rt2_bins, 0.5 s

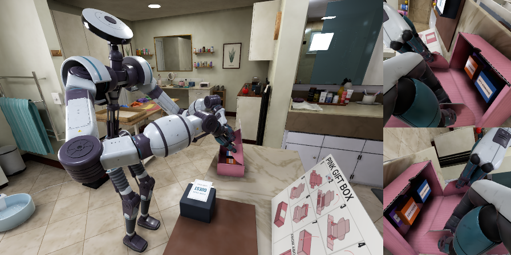R 749 -37 156, 66 8 -75, -13 99 -1, 0, tips 24 48 151, 25 65 154, 9 56 78. L 722 134 149, 70 11 -71, -14 99 2, 0, tips 24 -48 152, 25 -65 154, 9 -56 78. Base. Camera 834 -812 585, -34 86 -38, 93 36 -3

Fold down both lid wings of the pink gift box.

0 98 124 95 137 66 115 255 128 128 128 128 128 128 128 128 128 101 127 97 136 74 135 255 128 128 128 128 128 128 128 128 128 128 128 128
